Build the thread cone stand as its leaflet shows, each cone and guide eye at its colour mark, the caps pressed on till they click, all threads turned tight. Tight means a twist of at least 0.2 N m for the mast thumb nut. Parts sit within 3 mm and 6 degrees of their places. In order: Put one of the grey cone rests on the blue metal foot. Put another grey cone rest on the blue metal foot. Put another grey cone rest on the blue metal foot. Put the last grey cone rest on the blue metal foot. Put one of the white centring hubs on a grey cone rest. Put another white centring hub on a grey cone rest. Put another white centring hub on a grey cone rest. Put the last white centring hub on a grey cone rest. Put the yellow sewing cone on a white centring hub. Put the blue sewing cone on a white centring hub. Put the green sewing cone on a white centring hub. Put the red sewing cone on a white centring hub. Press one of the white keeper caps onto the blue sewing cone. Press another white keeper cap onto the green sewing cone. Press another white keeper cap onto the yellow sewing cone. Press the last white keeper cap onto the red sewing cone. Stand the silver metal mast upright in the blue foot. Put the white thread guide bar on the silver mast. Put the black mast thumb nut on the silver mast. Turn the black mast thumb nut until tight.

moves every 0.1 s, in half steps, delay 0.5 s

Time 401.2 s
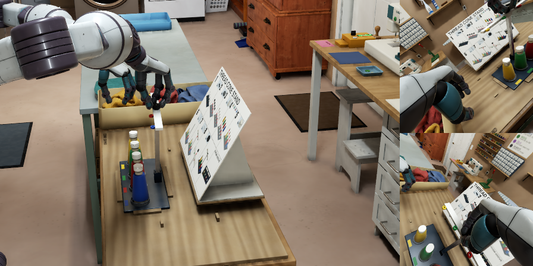C523 R462663690499600500577501563010t520543652i532565651m509580655e419584562 L422691768500600499400500506036t522470654i534414655m509414655e304627839

R500500500500510500500t507528489i500501500m497476489
R500500500498510501500
R502500499498510501500
R502500499500510500500
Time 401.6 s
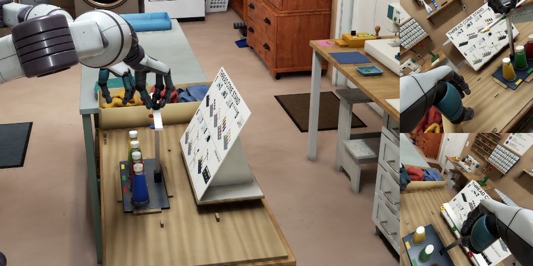C523 R462663690499600500581500559010t520543652i532565651m511581655e420583563 L422691768500600499400500506036t522470654i534414655m509414655e304627839

R502500499500510500500
R502500499498516501500e502488516
R502500499498522501500
R500502497499524498500t500520492i499492497
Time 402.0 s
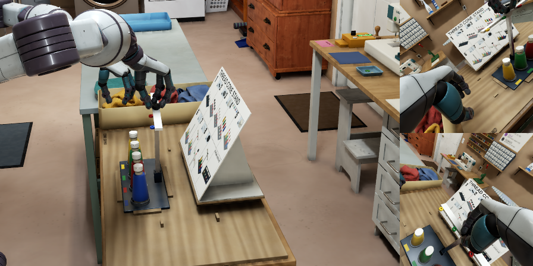C523 R462663690499600500584501554010t520543652i532565651m510581655e420582564 L422691768500600499400500506036t522470654i534414655m509414655e304627839

R500502497499526498500
R499502493497526500500t497518492m498484493e503482523
R499500493497526500500i497489496m499490496
R498500491497524500500t497518492m499494499
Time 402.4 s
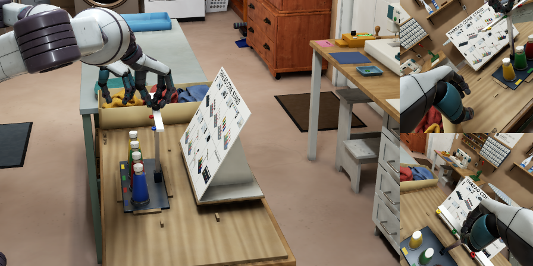C523 R462663690499600500589501547003t526549651i532566652m510579655e420581566 L422691768500600499400500506036t522470654i534414655m509414655e304627839

R500500490500524500500i497488496
R500502490500524500500t498519492i498487496m499492497
R500502490498524501500e501484524
R500504490497524500500t499520491i498486495m500491496
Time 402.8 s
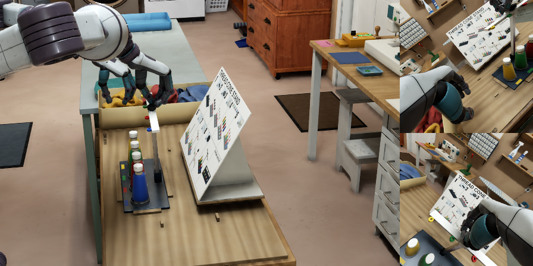C523 R462663691499600500595501530000t528554649i534568653m508566650e421579571 L422691768500600499400500506036t522470654i534414655m509414655e304627839

R497504490497524500500m500490496
R495504491498526501500t499520491i497485494
R495504491498524501500m499490496
R494504492498514501500
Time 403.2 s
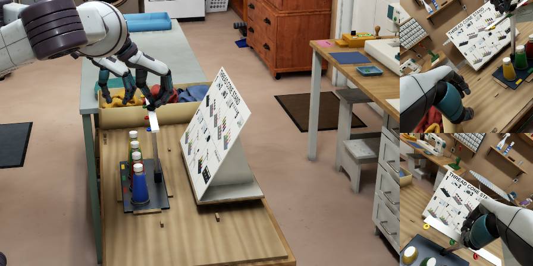C523 R463663691499600501599501513000t527555650i533568653m508567651e422577575 L422691768500600499400500506036t522470654i534414655m509414655e304627839

Rt500520491i497484494
hold
Rt500520490m498489495
R492506493498504501500t499518491i496485494m498490496
